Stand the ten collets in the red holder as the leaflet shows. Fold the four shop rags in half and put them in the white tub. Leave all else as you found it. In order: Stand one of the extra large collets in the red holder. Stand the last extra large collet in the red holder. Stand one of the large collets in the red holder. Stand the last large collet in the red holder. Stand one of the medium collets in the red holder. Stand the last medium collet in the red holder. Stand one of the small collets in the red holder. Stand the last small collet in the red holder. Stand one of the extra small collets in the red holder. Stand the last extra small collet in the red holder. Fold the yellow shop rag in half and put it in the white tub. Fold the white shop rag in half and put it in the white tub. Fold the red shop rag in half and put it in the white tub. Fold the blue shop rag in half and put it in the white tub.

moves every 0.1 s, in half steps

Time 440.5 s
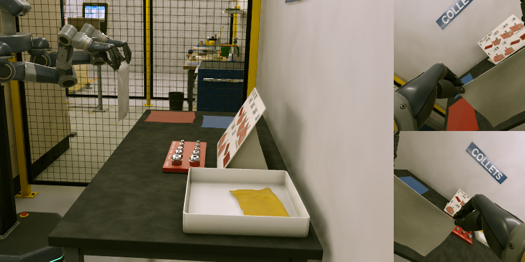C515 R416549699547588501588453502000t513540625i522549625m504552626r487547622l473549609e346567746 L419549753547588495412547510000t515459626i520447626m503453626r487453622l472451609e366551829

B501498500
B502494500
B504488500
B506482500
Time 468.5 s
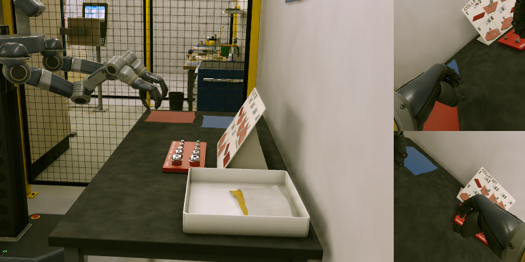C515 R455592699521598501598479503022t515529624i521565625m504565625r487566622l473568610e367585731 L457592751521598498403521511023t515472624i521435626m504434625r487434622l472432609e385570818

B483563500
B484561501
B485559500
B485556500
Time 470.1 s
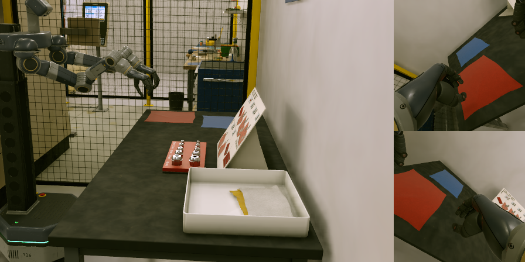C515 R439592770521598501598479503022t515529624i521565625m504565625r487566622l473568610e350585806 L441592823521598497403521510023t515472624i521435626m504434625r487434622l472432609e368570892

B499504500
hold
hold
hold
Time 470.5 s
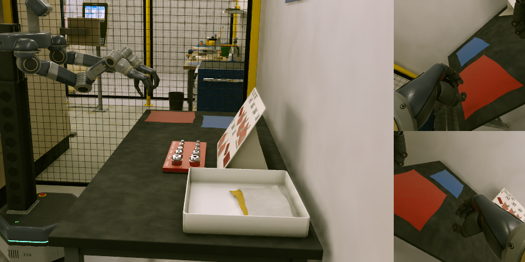C515 R439592770521598501598479503022t515529624i521565625m504565625r487566622l473568610e350585807 L441592823521598498403521510023t515472624i521435626m504434625r487434622l472432609e368570893

hold
R504508507499500502500t500501500i500499500m500499500r500498500l500498500 L504508507499500502500t500499500i500502500m500502500r500502500l501502500
R512518516499500504500t500504500i500496500m500495500r500494500l500495500 L515518514501500504500t500491500i500506500m500505500r500505500l501505500
R523530523500500506500l500494500 L523530523501500504500r500505500
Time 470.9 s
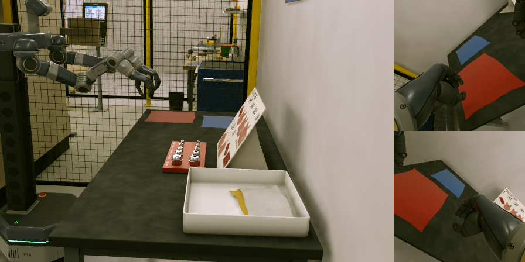C515 R441595773519598501598481503017t515531624i521563625m504563625r487563622l473564610e350585806 L444595825519598498402519510015t515468624i521438626m504437625r487437622l473435609e368571894

R529538529500500506500t500504500i500496500m500495500r500494500l500494500 L529536529500500506500t500496500i500506500m500505500r500505500l500505500
R531540531500502506500t500503500i500496500m500495500r500495500l500496500 L533540532500500508500t500497500i500504500m500505500r500505500l500505500
R530540533500502508500t500503500i500496500 L531540529500502508500t500497499i500503499m500501500
R530540533500500508500t500503500i500496500 L531540529502502507500t501484495i500508497m501503498
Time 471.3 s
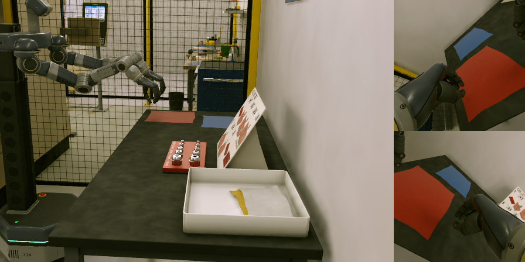C515 R449604780512599501599488503008t515535624i521558625m504557625r487557622l473560610e351586805 L451604832512599498401512511005t515463624i521444625m504442625r487443622l473440609e367574894

R531540531500500506500i500499499 L531540531502500507500t500497499i500503499m500501499
R531540531500500506500t501513496i500494498m500496499 L531542531500500506500t501491497i500506498m500504499
R529540531498500508500t500503500i500499500m500499500 L531542529500500506500t501492497i499507498m500504500e503500488
R526546528498500508500t501510497i500495499m500497499 L527546524502500507500t500505502i500497501m500500501
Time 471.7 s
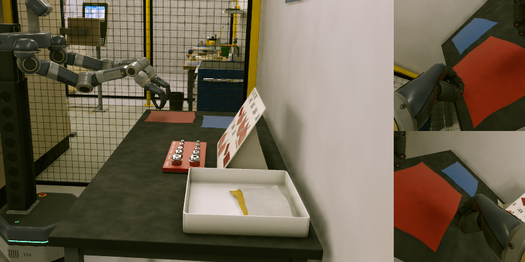C515 R455612786507600500600493503000t516542622i521554624m504554625r487557622l473559610e353584802 L457612838507600499401507511000t515456622i521447624m504445624r487443622l473441609e367575892

R521550520500500506500t499495502i500502501m500502501 L521548520502500507500t500503502i500499501
R513550512500502506500 L513550514500500506500t500506502i500497501
R506546508501502504500 L509546507500500506500
R503536505501500504500m500501500 L503536503501500504500i500499500
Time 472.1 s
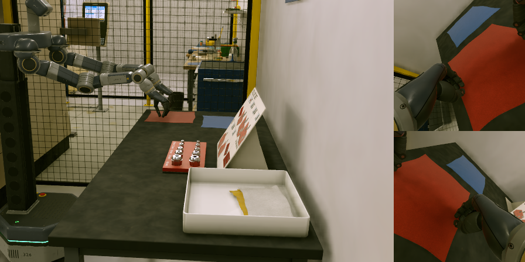C515 R458623790501600500600499502003t515538624i521556625m504556626r487557622l473559610e355584798 L461624842501600500401501512003t515461624i521444625m504444625r487443622l473441609e368577888

R502526501 L501524502501500502500
R500516500 L498516501
R496510501500500500500 L496510499
R496506499 L498506499
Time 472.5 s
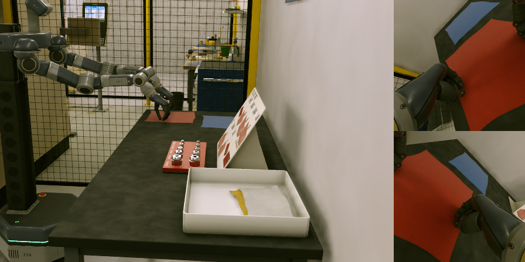C515 R459628790500600500600500502004t515537624i521556625m504557625r487557622l473559610e356585797 L462628842500600500401500512004t515462624i521444625m504444625r487443622l473441609e368579886

R496506499 L498506499
R498504499
Re504492499
hold
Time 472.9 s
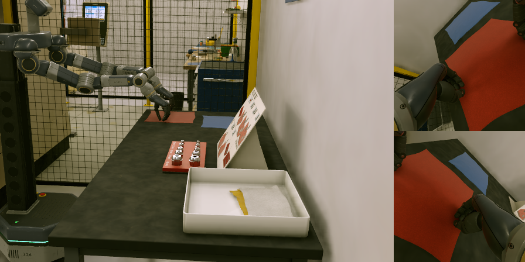C515 R459629790500600500600500502004t515537624i521556625m504556625r487557622l473559610e356585797 L462629842500600500401500512004t515462624i521444625m504444625r487443622l473441609e368579886

hold
R490502499t501500500 L490502499
R484502500 L484502500
R477502500 L475502499
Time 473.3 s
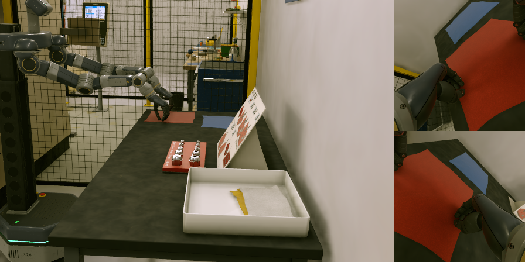C515 R457629790500600500600500502004t515538624i521556625m504558626r487557622l473559610e355586798 L460629842501600500401501511005t515462624i521441626m504444625r487443622l473441609e367580887

R471502500 L469502500
R466502501m500498499 L466502501i500504499
R466502501m500497499 L466502501e492506523
R466502501 L466502503i500505499
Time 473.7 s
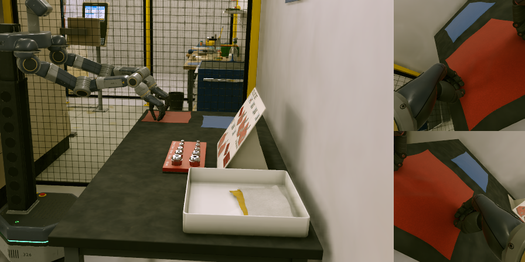C515 R451629790501600500600499502003t516538624i521556625m504557625r487557622l473559610e350590802 L454629842501600500401501512005t515462624i521442626m504444625r487443622l473441609e365582893

R466502501t499498500 L466502501
R469500500 L468502502
R469500500t499498501m500498500 L468502502i500504498
R471500500 L471502500
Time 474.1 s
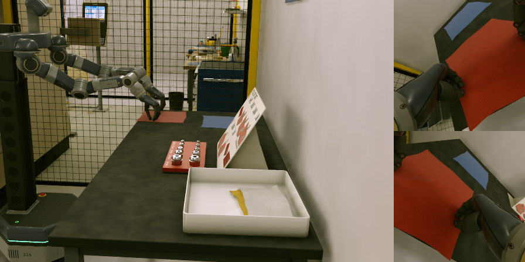C515 R445629791501600500600499502004t515538624i521556625m504557625r487557622l473559610e346594806 L448629843501600500401501512003t515462624i521445625m504443625r487443622l473441609e362584898

R473500501 L473502501
R479502500t500498500 L477500500i500499500
R486502498e494500507 L484500500i500497501
R490502499 Lm500502500
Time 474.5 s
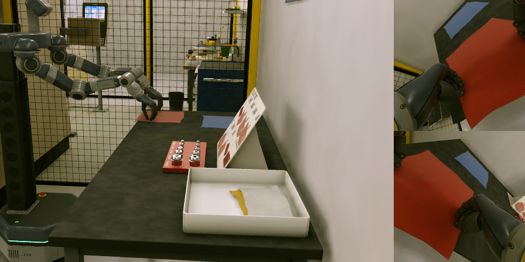C515 R442629791501600500600499502004t515537624i521556625m504556626r487557622l473559610e343595808 L444629843500600500401500512004t515462624i521445625m504442625r487443622l473441609e360586900

Rm500498499
L496502499
hold
Rm501499499 Lm501503499
hold
R499500498e503514480
Rt501499501e502532461
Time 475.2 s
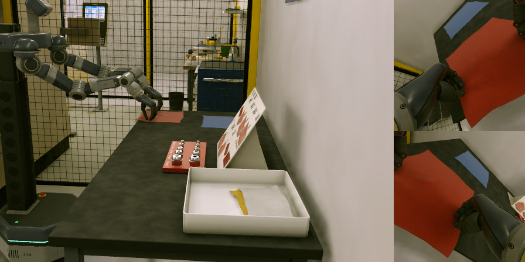C515 R441629791500600500600500502004t515537624i521556625m505555624r487557622l473559610e343597806 L444629843500600500401500512004t515462624i521444625m505444625r487443622l473441609e360586900

Rm499501501e503536453
Re503532451
Re505526452 Lt500501501
Re505524452 Lm499501500
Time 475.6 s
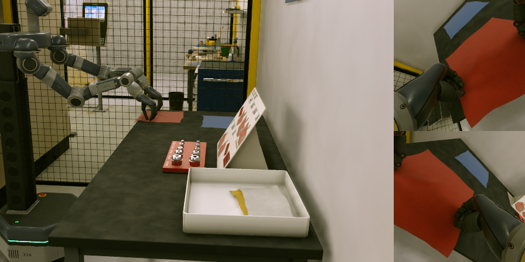C515 R441629791500600500600500502004t515537625i521556625m504556625r487557622l473559610e343604796 L444629843500600500401500512003t515462624i521444625m505444625r487443622l473441609e360586900

Re505520452 Li499500501
Re506518450
Rt500499500e508514450 Lt500503500
Re508510450
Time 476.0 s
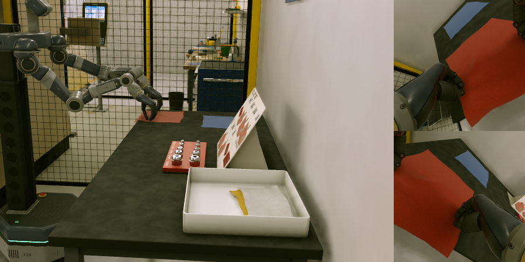C515 R441629791500600500600500502004t515537625i521556625m504556625r487557622l473559610e344608786 L444629843500600500401500512003t514462625i520444626m504445625r487443622l473441609e360586900

Re508506450 Li501500500
R498500499m501501500e508504450 Lt501501500i501500499m500499500
Re509502451 Lt500499500
Rt500499500e509498451 Lt500499500
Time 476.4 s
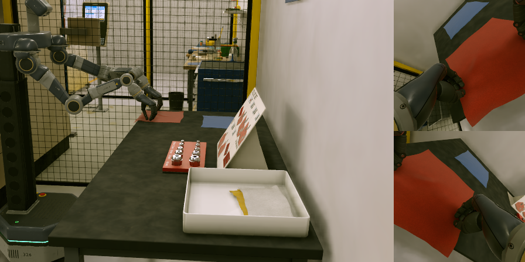C515 R441629791500600500600500502004t515537624i521556625m504556625r487557622l473559610e346609775 L444629843500600500401500512004t515463624i521444625m504445625r487443622l473441609e360586900

Re509494451 Li500499500
Re511492453 Lm501499500
Re511488453
Rm499500500e511486453 Li500500501
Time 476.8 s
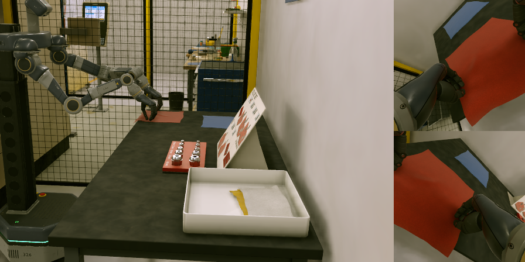C515 R441629791500600500600500502004t515537624i521556625m505557625r487557622l473559610e347608765 L444629843500600500401500512004t515463624i521443625m504444625r487443622l473441609e360586900

R500500500e513482454 Lm500499501
Rt499499501e513478454
Ri501500500e513476454
Re512472456
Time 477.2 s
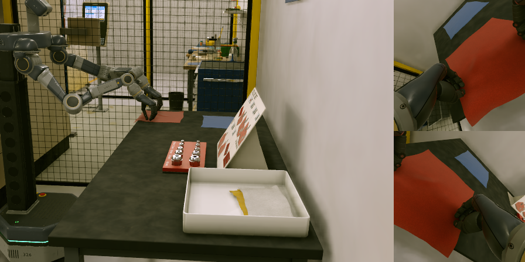C515 R441629791500600500600500502004t514537625i521556625m504556625r487557622l473559610e350604754 L444629843500600500401500512004t515463624i521444626m504444625r487443622l473441609e360586900

Re512468456
Rt500499500e514466458 Li500499499
Re513464460
Rt500499500e515458463 Lm499499500
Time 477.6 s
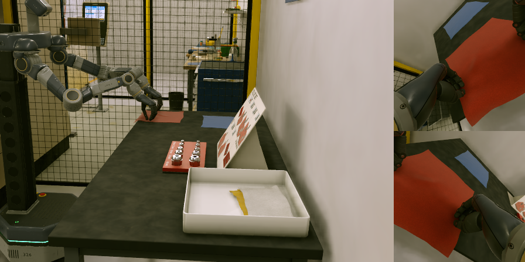C515 R441629791500600500600500502004t515538625i522556625m504556625r487557622l473559610e353596745 L444629843500600500401500512004t515463624i521444625m504444625r487443622l473441609e360586900

R498498499t500493500i499506500m500505500r500506500l500505500e512460470 L500498500t500506500i500494500m499493500r500494500l500494500
R498490499t500482500i499514500m500514500r500512500l500513500e509472484 L500490500t500517500i500486501m499484500r500485500l500488500
R498484501t500471499i500521500m500520500r500516500l499515500 L498484501t501529499i500479500m500475499r500481500l500481500
R492484500t500472499i500523500m500522500r500518500l500518500 L489484501t500525499i500478500m501482500r500479500l499482501
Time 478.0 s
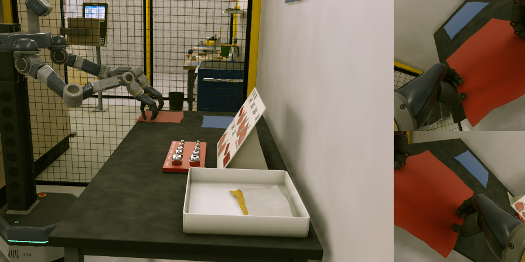C515 R441628791500600500600500502032t515522625i521569625m504569625r487567622l473571610e355590740 L444627843500600500401500512033t515478624i521431625m503429625r487430622l473429609e361585900

R486488498499500496500t500486499m500516500l501514500 L483490502499500496500t500514500m501487500r500485500l500486500
R478492498500500484500t500496500r500512500 L476494504498500485500t499504500
R471494498501500473500i500502500l500506499 L472494505497500474500l501495499
R468494497502500471500 L470494504496500470500t500499500e461532537
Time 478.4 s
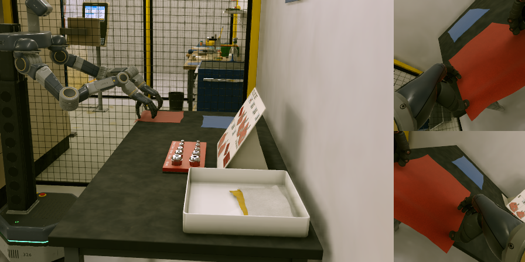C515 R438626790511599500599489502061t515508624i521584625m504585625r487583622l473585610e349595736 L440626843511599499401511512061t515491624i521416625m504416625r487415622l473415609e356589906

R467492499500498471500t500501500 L468494502496502470500
R469494500500498469500 L468494502496502470500
R469496498502500469500 L470496504495500472500
R469496498502500471500e447540489 L470496504495500472500
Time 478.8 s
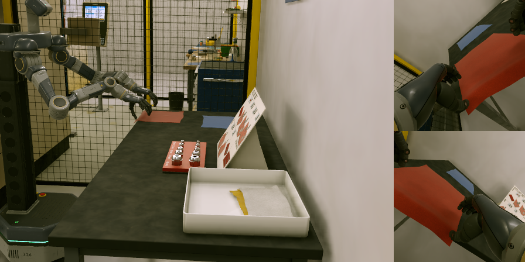C515 R432624790534594501594466502061t515509624i521584625m504585625r487585622l473587609e338605732 L434624844533594496406533511060t515491624i521416625m504416625r487415622l473413609e345598912

R469496498500500471500e446540493 L468496502496500470500
R469498498500500469500e437544501 L468498502496500470500
R469498498502500469500 L470500504498500470500
R469500500502500471500 L470500504498500470500
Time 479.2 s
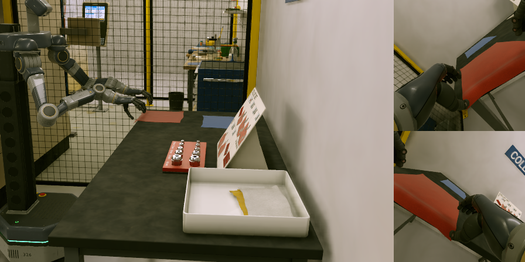C515 R426623789554584502584446502061t515509624i521584625m504585625r487585622l473587609e324615732 L429623845554584493417554510060t515491624i521416625m504416625r487415622l473413609e331610912

R469502500500500471500 L470500502496500470500
R471502500500500469500 L470502502496500470500e416550473
R471502500500500469500 L470504504496500470500e411548461
R469504500500500469500e410536556 L470504504496500470500e402550442
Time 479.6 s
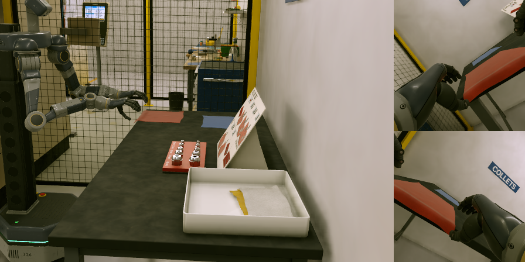C515 R420623790572569502569428502061t515509624i521584625m504585625r487585622l473587609e305625740 L423623845571569490431572508060t515491624i521416625m504416625r487415622l473413609e312621906

R471504498500500471500e422524551 L470504502498500470500e404542428
R475504499501500473500e444510528 L473504499499500473500e425526442
R477506500501500475500e473498493 L477506500498500477500e458508480
R477512500501500475500 L479510502496500476500e489492526
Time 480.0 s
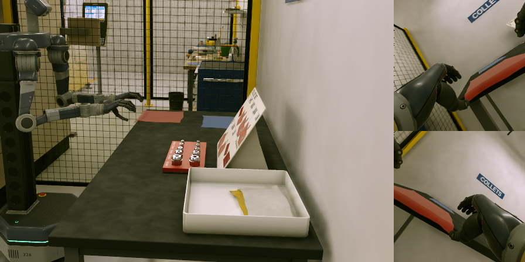C515 R415624790585553503553415501061t515509624i521584625m504585625r487585622l473587609e292628745 L418624845584553489447585506060t515491624i521416625m504416625r487415622l473413609e295627895

R475514501500500471500 L477514502497500472500e511482551
R477516502500500469500 L477516502496502468500e524480548
R481518501502500469500 L479518500496502468500
R487522501502500469500 L485522500496502470500
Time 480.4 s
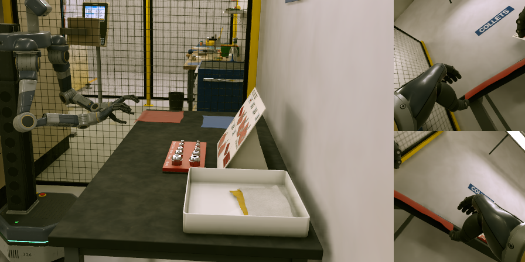C515 R411627790594533503533406501061t515509624i521584625m504585625r487585622l473587609e296625737 L413627846594533488467594505060t515491624i521416625m504416625r487415622l473413609e299624905

R494526500500500469500 L494526500496500470500
R502522499500498479500 L504522499496500478500
R513514499500498492500e514506516 L513514497
R519506497 L519506499
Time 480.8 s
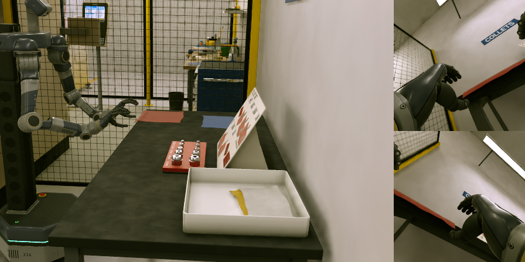C515 R412631790598518504518402501061t515509624i521584625m504585625r487585622l473587609e301625738 L414631845597518486482598502060t515491624i521416625m504416625r487415622l473413609e305624903

R521504500 L523502500
R523502498 L523500500e514504485
R525500499 L523500498e516502486
R523498498 L521500498e519500491
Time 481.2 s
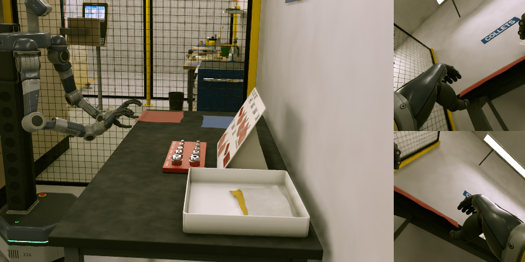C515 R417632790598518504518402501061t515509624i521584625m504585625r487585622l473587609e305625740 L419632845597518486482598502060t515491624i521416625m504416625r487415622l473413609e309625900

R519498499 L521500500e520498495
R515498498 L516500502e518498497
R511498499 L510498501e513498497
L504498499
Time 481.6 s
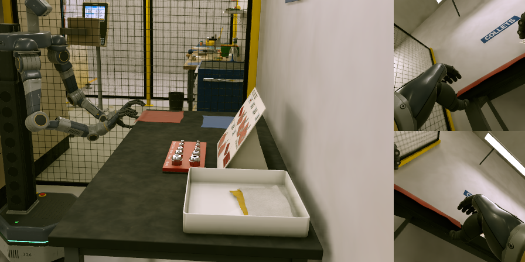C515 R421632790598518504518402501061t515509624i521584625m504585625r487585622l473587609e309625741 L424632845597518486482598502060t515491624i521416625m504416625r487415622l473413609e312624899

hold
R498498499
hold
hold
R500500500 L500498500
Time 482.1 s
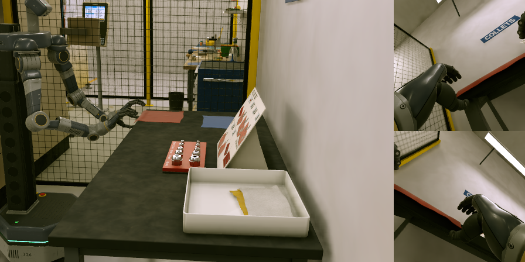C515 R422632790598518504518402501061t515509624i521584625m504585625r487585622l473587609e309625741 L424632845597518486482598502060t515491624i521416625m504416625r487415622l473413609e313624899

R502500501 L504498501
R504500501 L506500502
R506500502 L504500501
R506500502 L504500501
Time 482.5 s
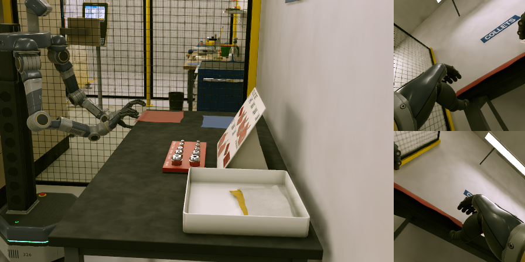C515 R423632790598518504518402501061t515509624i521584625m504585625r487585622l473587609e311624741 L426632845597518486482598502060t515491624i521416625m504416625r487415622l473413609e314624899

R504500501 L506500502
R502500501
hold
L498498499
hold
Rt500503500i500498500m500498500r500499500l500497500 L498498499t500497500i500502500m500501500r500502500l500502500
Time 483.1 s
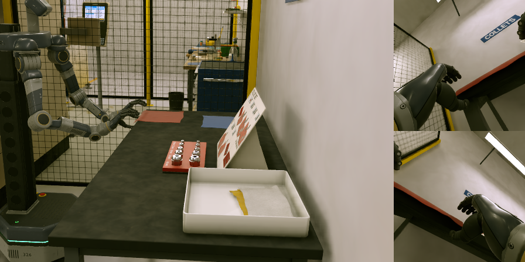C515 R424632790598518504518402501061t515509624i521584625m504585625r487585622l473587609e312624741 L426632845597518486482598502060t515491624i521416625m504416625r487415622l473413609e315624899

Rt500511500i500490500m500490500r500490500l500489500 Lt500489500i500511500m500510500r500510500l500510500
Rt500513500i500488500m500488500r500488500l500487500 Lt500487500i500513500m500512500r500512500l500512500
Rt500512500i500488500m500488500r500488500l500488500 Lt500489500i500512500m500512500r500512500l500512500
Rt500510500i500488500m500488500r500487499l500488500 Lt500490500i500511500m500512500r500512500l500512500
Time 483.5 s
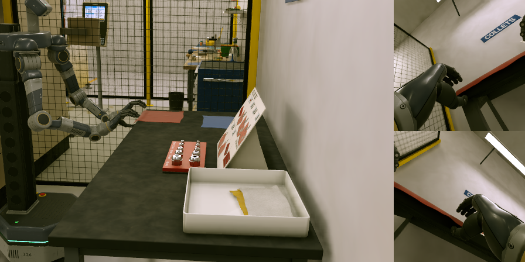C515 R424632790598518504518402501037t515521624i521573625m504573625r487574622l473574609e312624741 L426632845597518486482598502037t515479624i521428625m504427625r487427622l473425609e315624899

Rt500509500i500489500m500489500r500494500l500495500 Lt500491500i500509500m500510500r500508500l500510500
Rt500508500i500495500m500495500r500494500l500495500 Lt500492500i500504500m500505500r500506500l500505500
Rt500503500i500497500m500496500r500496500l500497500 Lt500497500i500503500m500503500r500504500l500503500
Rt500505500 L498498501t500501500i499500500m500501500r500504500l500503500
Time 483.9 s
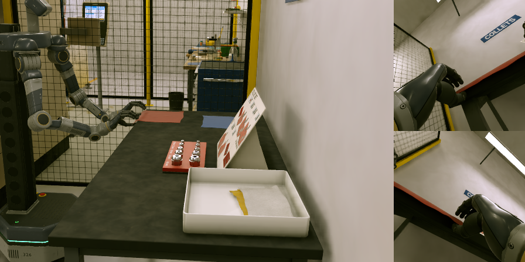C515 R424632790598518504518402501022t515527625i521564625m504564625r487565622l473566609e312624741 L426632845597518486482598502020t515470624i521436625m504436625r487436622l473434609e315624899

Rt500505498i500496499 Lt501492498i500506499m500503499r500506500l500506500
Rt501515496i500492498m501496499 Lt500499500i499500500m499500500r500501500l500501500
Rt502522493i500489497m501494498 Lt501490497i500505498m500502499r500503500l500503500
R498498499t502517494m500495498r500493500l500494500 Lt500502500i500499500m500499500r500499500l500498500
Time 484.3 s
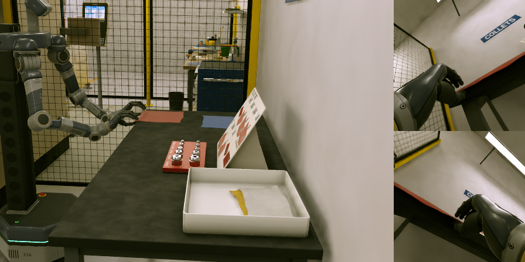C515 R424632790598518504518402501004t516538622i521556624m504559624r487563622l473565609e312624741 L426632845597518486482598502013t516467623i520439625m504438625r487440622l472438609e315624899

Rt499492503i500506502m500503501r501500500l499500500 L496498499t500494498i500504499m500502499r500503500l500503500
R496498501t499486505i500508502m500505502r500501500l500501500 Lt501489497i500506499m500503499
Rt499485505i500509502r500504500l500503500 L496498501t501485495i500508498m500504499
R496498499i500503500m500502500 L496498501t499507503i500495502m500498502r500499500l500499500
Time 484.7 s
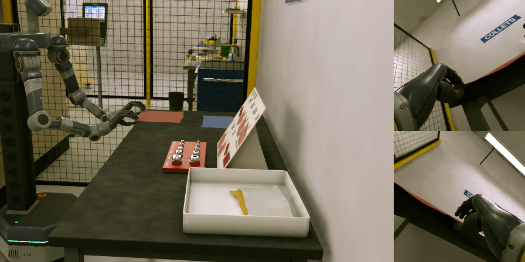C515 R423632790598518504518402501017t515530625i521563626m504562626r488562622l473565609e311624741 L426632845597518487482598502001t516458621i521443624m504441624r487442622l472441609e315624899

R496498501t500500499 Lt499512504i500494502m500497502r500495500l500495500
R494498500t500503499 L494498498t499513504i500493502m500497501
Ri500499500 L494498500t500505501i500498500
R496498499t500502500
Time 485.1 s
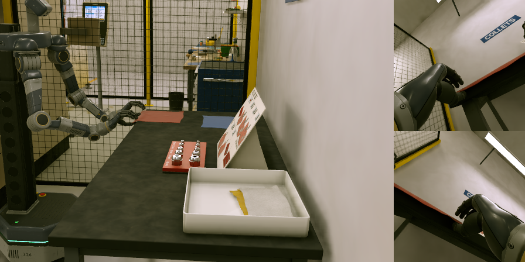C515 R423632790598518504518402501017t515530625i521563625m504563625r487563622l473565609e311624741 L425632845597518486482598502018t515470625i521437626m504438625r487438622l472436609e314624899

R496498501 L496498501t500499499
R496498501
R494498500 L496498501
L496498501
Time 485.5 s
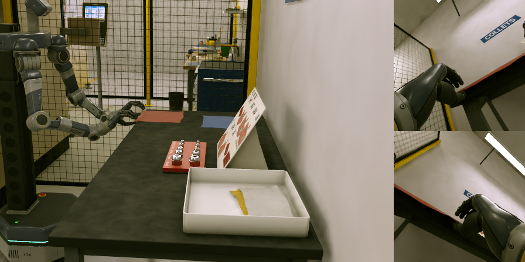C515 R422632790598518504518402501016t515531625i521562625m504563625r487563622l473565609e310624741 L425632845597518486482598502016t515469624i521438625m504438625r487437622l472436609e313624899

R496500501 L494498498
hold
R496498499 L496498501
R496498499
